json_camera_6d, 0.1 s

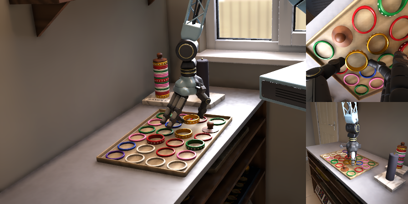R 149 61 1682, 8 94 33, -90 21 -39, 63, tips 0 -45 170, 30 111 169, 0 42 171, -30 107 171. Camera 671, -8 -94 -33
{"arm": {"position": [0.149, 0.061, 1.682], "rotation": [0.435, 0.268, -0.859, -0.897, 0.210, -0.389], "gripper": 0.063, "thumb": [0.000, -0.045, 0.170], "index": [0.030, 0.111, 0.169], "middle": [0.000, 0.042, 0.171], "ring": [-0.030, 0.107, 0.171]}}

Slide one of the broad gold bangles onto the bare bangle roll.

{"arm": {"position": [0.149, 0.049, 1.680], "rotation": [0.443, 0.266, -0.856, -0.893, 0.212, -0.396], "gripper": 0.048, "thumb": [0.000, -0.041, 0.170], "index": [0.030, 0.113, 0.168], "middle": [0.000, 0.034, 0.170], "ring": [-0.030, 0.112, 0.167]}}
